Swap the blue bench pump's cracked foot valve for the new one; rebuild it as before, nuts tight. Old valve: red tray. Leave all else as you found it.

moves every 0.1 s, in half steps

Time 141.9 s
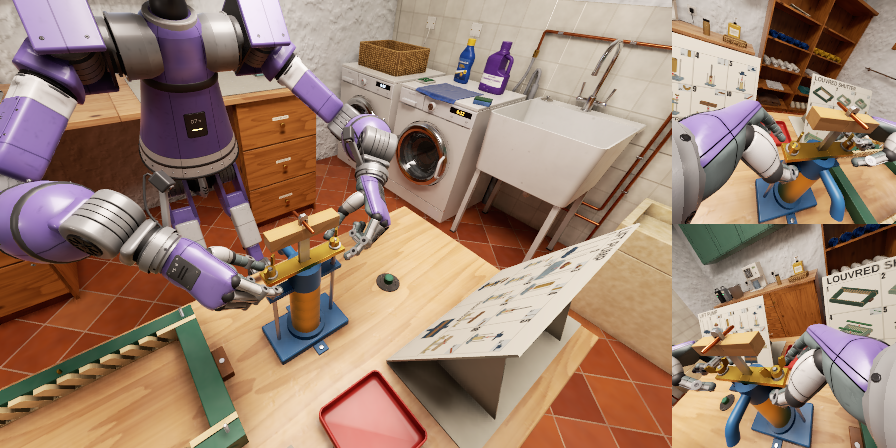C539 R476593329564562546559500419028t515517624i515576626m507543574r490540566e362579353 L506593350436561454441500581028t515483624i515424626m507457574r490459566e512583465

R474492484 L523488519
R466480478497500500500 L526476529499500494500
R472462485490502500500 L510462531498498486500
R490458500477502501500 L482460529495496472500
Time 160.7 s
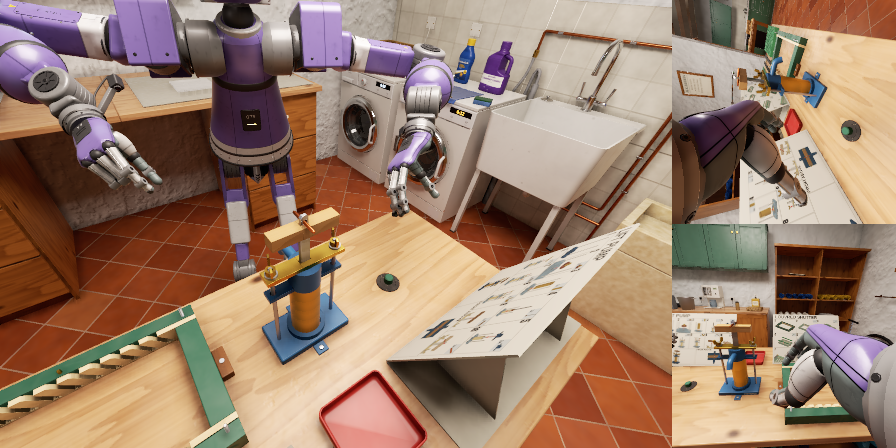C539 R421576366563577493527470409028t515517624i515577625m507543574r490541566e323526429 L547592382539575447581499559096t515512623i521394624m504394625r488393622e566546491

R500552500e501548496 L498550501e503524497
R500550500502500501500e502542494 L500540500e503520497
R500546500504500501500e504534495 L501532498e503514497
R501554498506500502500e503538490 L500534500e503514497
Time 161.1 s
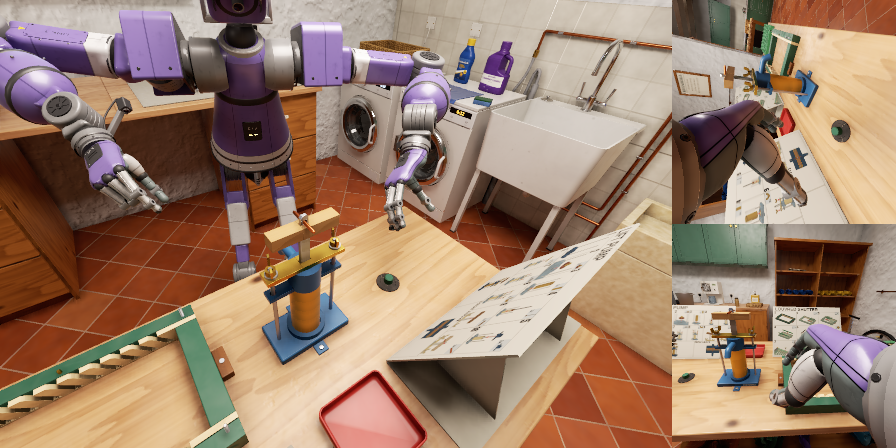C539 R421586366563578494527471408028t515517624i515577625m507543574r490541566e323534429 L547601382539575447581499559096t515512623i521394624m504394625r488393622e567551490

R500560500506500502500e505542489 L500538500e502518499
R500562500506500502500e503542488 L500540500e501518496
R500554500506500502500e503536490 L500536500e501516496
R500550500506500502500e502536492 L500532500e501514496
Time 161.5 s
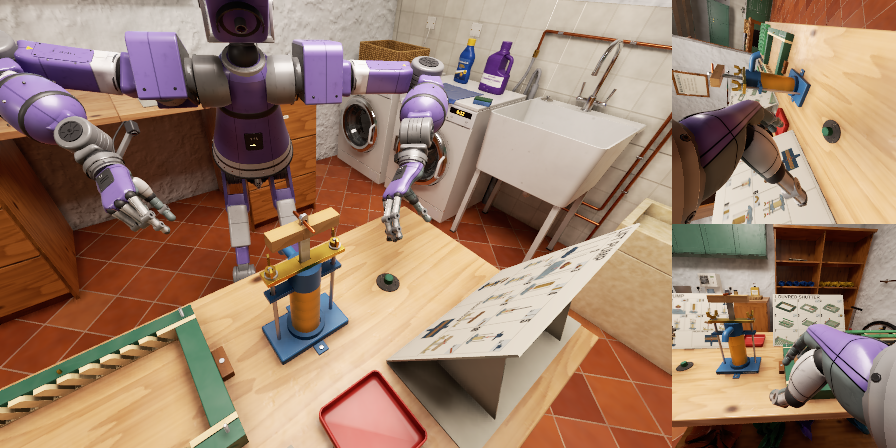C539 R421599366562579498528476407028t515517624i515577625m507543574r490541566e324543426 L547609382539575447581499559096t515512623i521394624m504394625r488393622e567554490

R500554500506500502500e502538492 L500538500e501518496
R500556500504500501500e502540492 L500540500e500518494
R500560500504500501500e503544490 L501544498498500499500e500518494
R500556500504500501500e502544492 L500544500e500518494
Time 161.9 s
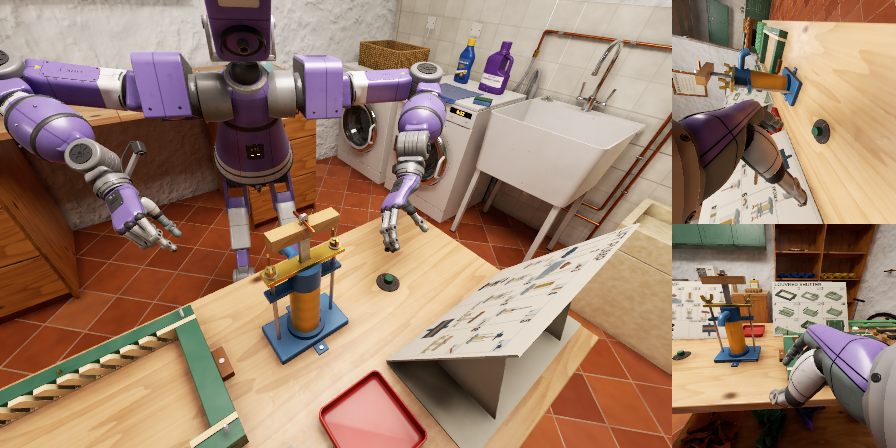C539 R421610366561579501528479406028t515517624i515577625m507543574r490541566e324551424 L547617382540575447581499559096t515512623i521394624m504394625r488393622e567558488

R500548500504500501500e502536494 L500536500e498512493
R500534500504500501500e503524497 L500524500e498502493
R500518500 L500512500e497492495
Le499492498
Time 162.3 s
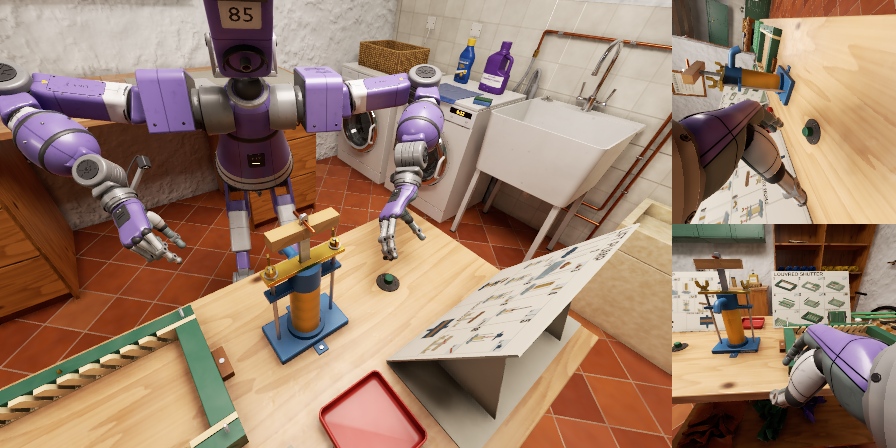C539 R421617366561580503528482406028t515517624i515577625m507543574r490541566e325557424 L547622382540575446581500559096t515512623i521394624m504394625r488393622e567559487

hold
hold
hold
L485512487t500494501i500502500m500502500r500502500
